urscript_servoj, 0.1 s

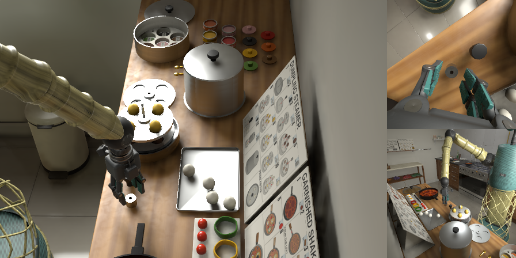R joints 134 38 4 111 -61 -32 -85, 642 -431 61, 0 1 -100, 91 42 0, 51. Torso joints 743. Camera 621 -1546 1348, 14 70 -70, 97 -24 -5
servoj([2.3344, 0.6675, 0.0633, 1.9433, -1.0685, -0.5625, -1.4826])
rq_move(139)
set_torso([0.743])

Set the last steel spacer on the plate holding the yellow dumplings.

servoj([2.3034, 0.6613, 0.0658, 1.9324, -1.0745, -0.5406, -1.4767])
rq_move(134)
